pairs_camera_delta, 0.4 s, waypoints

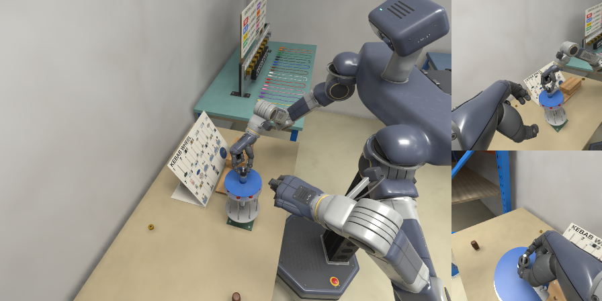R 67 74 909, 15 95 27, -98 18 -10, 10, tips 15 30 124, 16 66 125, 7 45 62, -10 43 56, -22 42 51. L 164 115 607, 6 35 94, 77 58 -26, 50, tips 14 -14 124, 24 -79 126, 6 -80 125, -10 -40 66, -21 -39 60. Base. Camera 1753, -4 -71 -71

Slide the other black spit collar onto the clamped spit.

R: position x=+1 y=+5 z=+4 rotation rx=-0.1 ry=-0.1 rz=+0.1 grip=-10 thumb thumb_x=+1 thumb_y=+12 thumb_z=-3 index index_x=+1 index_y=-11 index_z=-3 middle middle_x=+0 middle_y=+0 middle_z=+0 ring ring_x=+0 ring_y=+0 ring_z=+0 little little_x=+0 little_y=+0 little_z=+0 | L: position x=+0 y=+0 z=+0 rotation rx=-0.1 ry=+0.0 rz=+0.0 grip=-1 thumb thumb_x=+0 thumb_y=+0 thumb_z=+0 index index_x=+0 index_y=+0 index_z=+0 ring ring_x=+0 ring_y=+0 ring_z=+0 little little_x=+1 little_y=+0 little_z=-1 | base forward=+0 left=+0 turn_left=+0.0
